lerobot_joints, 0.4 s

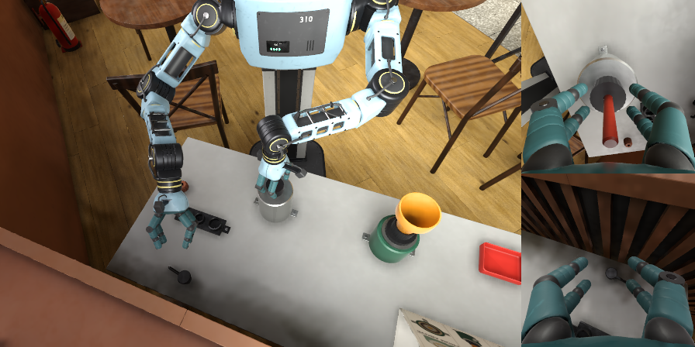R joints 37 46 -33 93 34 -57 118, 665 -315 189, 77 2 -64, 2 -100 0, 53, tips 19 -35 131, 19 34 131, -19 35 131, -19 -34 131. L joints 80 3 -83 74 77 -92 -140, 483 -55 170, 3 -1 -100, 87 -50 3, 55, tips 19 36 131, 19 -35 131, -19 -35 131, -19 36 131. Torso joints 720. Base. Camera 921 -40 960, -51 -6 -86, -3 100 -5
{"right_j1.pos": 36.8, "right_j2.pos": 45.9, "right_j3.pos": -32.6, "right_j4.pos": 92.7, "right_j5.pos": 34.2, "right_j6.pos": -56.7, "right_j7.pos": 117.9, "right_grip.pos": 47, "right_thumb_x.pos": 18.6, "right_thumb_y.pos": -34.6, "right_thumb_z.pos": 131.3, "right_index_x.pos": 18.6, "right_index_y.pos": 34.4, "right_index_z.pos": 131.2, "right_middle_x.pos": -18.6, "right_middle_y.pos": 34.7, "right_middle_z.pos": 131.3, "right_ring_x.pos": -18.6, "right_ring_y.pos": -33.9, "right_ring_z.pos": 131.3, "left_j1.pos": 79.6, "left_j2.pos": 3.2, "left_j3.pos": -83.0, "left_j4.pos": 73.8, "left_j5.pos": 76.8, "left_j6.pos": -92.1, "left_j7.pos": -140.3, "left_grip.pos": 49, "left_thumb_x.pos": 18.8, "left_thumb_y.pos": 35.9, "left_thumb_z.pos": 131.1, "left_index_x.pos": 18.6, "left_index_y.pos": -35.4, "left_index_z.pos": 131.2, "left_middle_x.pos": -18.6, "left_middle_y.pos": -35.1, "left_middle_z.pos": 130.8, "left_ring_x.pos": -18.6, "left_ring_y.pos": 35.7, "left_ring_z.pos": 131.3, "t1.pos": 719.7, "forward.pos": 0.0, "left.pos": 0.0, "turn_left.pos": 0.0}

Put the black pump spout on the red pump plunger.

{"right_j1.pos": 40.5, "right_j2.pos": 36.7, "right_j3.pos": -37.7, "right_j4.pos": 68.6, "right_j5.pos": 36.7, "right_j6.pos": -39.2, "right_j7.pos": 105.9, "right_grip.pos": 48, "right_thumb_x.pos": 18.6, "right_thumb_y.pos": -34.8, "right_thumb_z.pos": 131.3, "right_index_x.pos": 18.6, "right_index_y.pos": 34.7, "right_index_z.pos": 131.2, "right_middle_x.pos": -18.6, "right_middle_y.pos": 35.1, "right_middle_z.pos": 131.4, "right_ring_x.pos": -18.6, "right_ring_y.pos": -34.3, "right_ring_z.pos": 131.4, "left_j1.pos": 84.9, "left_j2.pos": 12.6, "left_j3.pos": -79.8, "left_j4.pos": 88.2, "left_j5.pos": 72.5, "left_j6.pos": -92.3, "left_j7.pos": -136.3, "left_grip.pos": 50, "left_thumb_x.pos": 18.8, "left_thumb_y.pos": 35.8, "left_thumb_z.pos": 131.2, "left_index_x.pos": 18.6, "left_index_y.pos": -35.8, "left_index_z.pos": 131.5, "left_middle_x.pos": -18.6, "left_middle_y.pos": -35.6, "left_middle_z.pos": 131.6, "left_ring_x.pos": -18.6, "left_ring_y.pos": 35.6, "left_ring_z.pos": 131.4, "t1.pos": 719.5, "forward.pos": 0.0, "left.pos": 0.0, "turn_left.pos": 0.0}
